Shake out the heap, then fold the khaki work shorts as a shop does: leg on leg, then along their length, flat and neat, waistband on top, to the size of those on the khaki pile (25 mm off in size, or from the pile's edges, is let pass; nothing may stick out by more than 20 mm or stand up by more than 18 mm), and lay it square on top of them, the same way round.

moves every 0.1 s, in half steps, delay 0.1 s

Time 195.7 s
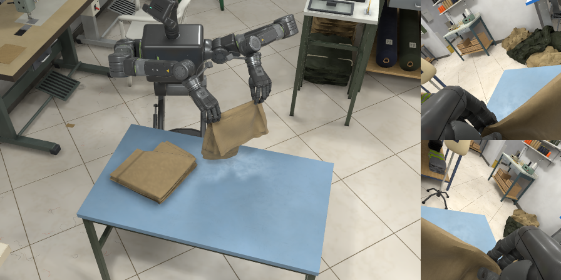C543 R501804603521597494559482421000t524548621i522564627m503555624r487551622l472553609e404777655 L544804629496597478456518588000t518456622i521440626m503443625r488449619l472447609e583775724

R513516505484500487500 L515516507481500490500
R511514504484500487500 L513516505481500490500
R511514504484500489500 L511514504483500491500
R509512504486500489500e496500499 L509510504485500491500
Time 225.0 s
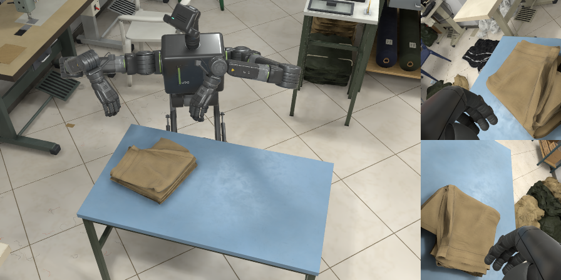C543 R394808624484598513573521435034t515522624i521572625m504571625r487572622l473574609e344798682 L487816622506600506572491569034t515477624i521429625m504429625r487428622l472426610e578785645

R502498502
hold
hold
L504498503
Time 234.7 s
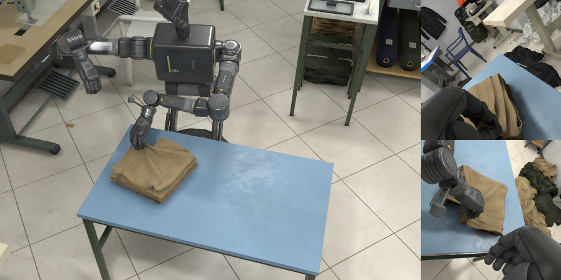C543 R370808660486598516561521424034t515522624i521572625m504571625r487572622l473574609e331798726 L415868629491598481541521589000t514447619i523446625m504439627r487449622l472447609e508826644

L512494500
L508496500
hold
hold
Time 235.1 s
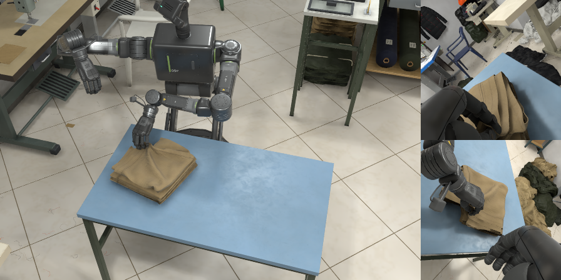C543 R370808660486598516561521424034t515522624i521572625m504571625r487572622l473574609e331798726 L417868629491598481541521589000t513448619i522445625m504439627r487449622l472448609e510826643

L502498502
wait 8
R504496501 L497498506496500501500
L490500508491500504500
R504496499498498500500 L488502510487500506500e483502503
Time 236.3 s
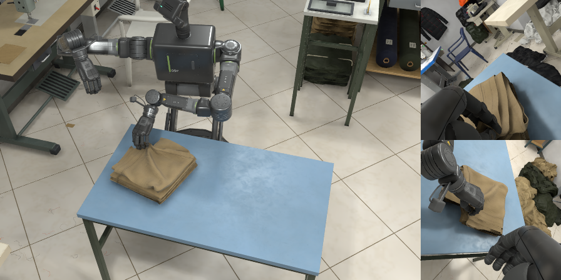C543 R370808660486598516562521424034t515522624i521572625m504571625r487572622l473574609e331798726 L417868629491597480540522589000t513448619i522445625m504439627r487449622l472448609e510826643

L488504510484500507500e483502503
R504496499498500498500 L492504511482500507500
R504494499498500498500 L496506509482500509500
R504494499 L501506506482498509500
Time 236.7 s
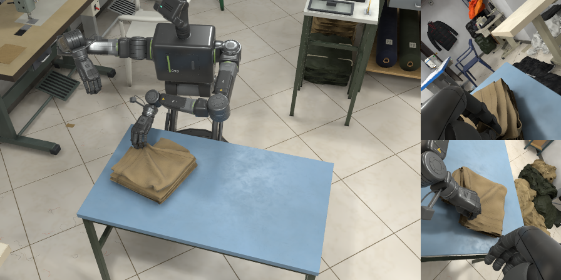C543 R371808660487598515562520424034t515522624i521572625m504571625r487572622l473574609e331798726 L414869631487594469539534586000t513448619i522445625m504439627r487449622l472448609e507827644

R504494499498498498500 L503508505484500507500
R506496499496498497500 L503508505487500506500
R504496499 L501506504489500506500t507475484
R504494499496498499500 L501502504t506483490i498516492m500514493r500499500l500498501
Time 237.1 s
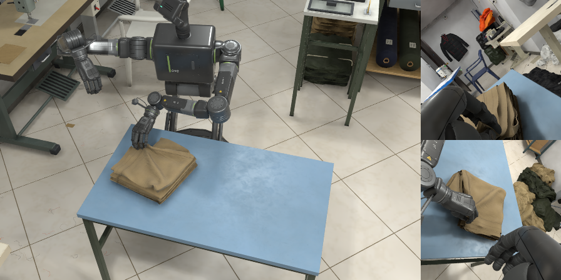C543 R371807659489598513563517425034t515522624i521572625m504571625r487572622l473574609e331798726 L414871631482590460537544582000t513448619i521446625m504439627r487449622l472448609e507829645

R505494497 Lt503501501i499505498m500508497r500495500l500494501
R507494497498498498500 Lt503521505i500492500m500498498r500489500l501487500
R507494497498498498500 Lt504518506i501497500m501503498r500494499l500494500
R505494497496498497500 Lt505526506i500490500m501498498r500492500l500493500
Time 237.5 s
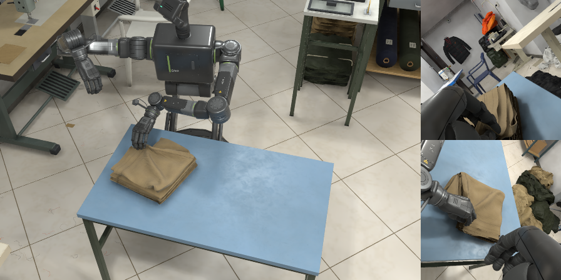C543 R372807658490599512564516425034t515522624i521572625m504571625r487572622l473574609e331798725 L414871631481589458537546581000t512455621i521442625m503439626r487442622l472439609e507830645

R505494497496498497500 Lt502517502i500490500m501492499r500491500l500491500
R506494499496500497500 Lt500510500m500492500
R507494497496500497500 L502496502t499499500i500499501m500498501r500498500l501498500
R507494497496498497500 L504486503t499501500i500499501m500498501r500498500l500498500
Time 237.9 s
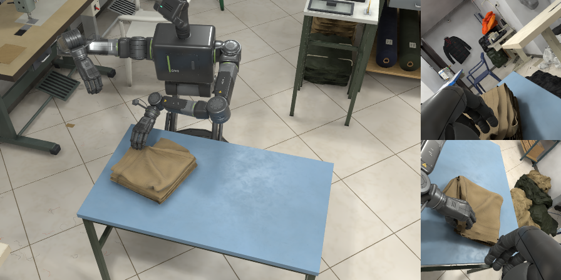C543 R373806657491599509565513425034t515522624i521572625m504571625r487572622l473574609e331798725 L414871631481589458536546581028t516475624i521432625m504432625r487432622l472430609e507830645

R505494497 L504474503498500500500i500499500r500498500l500498500
R506494499498498498500 L504464503
R507494497496498497500 L505460505e497476493
R507494497496498497500 L507458505t500501500i500499500m500499500r500499500l500499500e499474494
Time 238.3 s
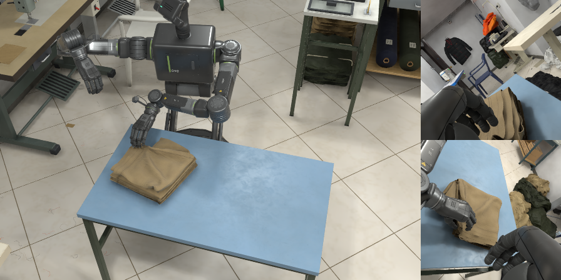C543 R373805656493599508567510426034t515522624i521572625m504571625r487572622l473574609e331798725 L414866631481588457537547581029t515475624i521431625m504431626r487431622l472429609e507829645

R505494497496498497500 L509454504502498500500t500502500i500498500m500498499r500498500l500498500e501474494
R505494497496498497500 L514452503506496499500e503474494
R505496497 L522450500509494496500t500502500i500498500m500498500r500498500l500498500
R507494497498498498500 L533448496511492496500t500503500i500498500m500497500r500498500l500498500
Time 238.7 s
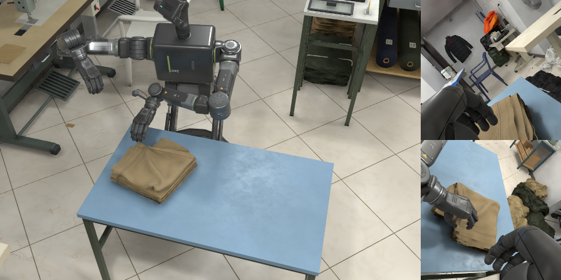C543 R374805655495600505568507427034t515522624i521572625m504571625r487572622l473574609e331798725 L416857632482590459535544582032t515477624i521430625m504430625r487429622l472427609e508823643

R507494497498498498500 L542450492511492496500t500503500i500497500r500497500l500497500
R507494497496498497500 L549456491511492496500t500503500i500497500m500497500r500497500l500497500
R504494499496500497500 L551464487513492494500
R504494499496500497500 L549472487511492494500t500503500i500498500m500497500r500498500l500498500e534480494
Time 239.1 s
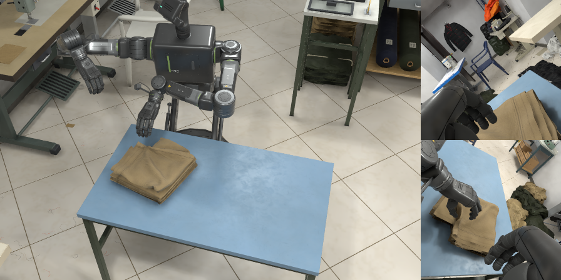C543 R375804654497600503569505428034t515522624i521572625m504571625r487572622l473574609e331798725 L425848630487593466532536587039t515480624i521426625m504427625r487426622l472424609e513819642

R504496499 L548478485511492496500i500498500r500498500l500498500e533482496
R504496499498498498500 L546482482509490498500t500503500i500498500m500498500r500498500l500498500e535488496
R504496499 L548486481509490498500i500498500m500498500r500498500l500497500e535494498
R504494499498498498500 L547488478509492498500t500502500i500498500r500498500e533494500
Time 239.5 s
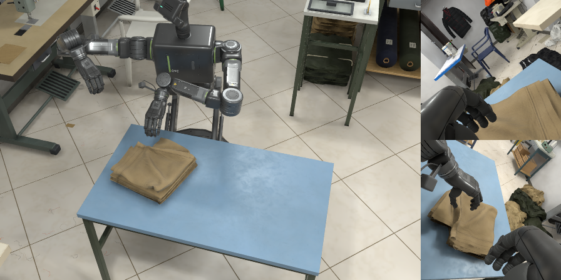C543 R375804653498600502569503428034t515522624i521572625m504571625r487572622l473574609e331798725 L434845627492596472527529592044t515483624i521424625m504424625r487423622l472422609e520816641

R506494499 L545490478509494498500t500502500i500498500m500498500r500498500l500498500e536494501
R504496499498498500500 L543492478509494498500i500498500
R504496499498498500500 L541494479506494499500t501502500i500498500m500498500r500498500l500498500
L534496482504494499500
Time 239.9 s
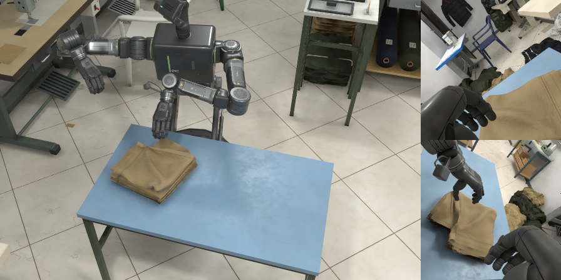C543 R376803653499600501570501429034t515522624i521572625m504571625r487572622l473574609e331798725 L443843622495597478524523594048t514484624i521422625m504422625r487421622l472419610e528815641

R504496501498500500500 L529496485504494499500
L520496492
hold
hold
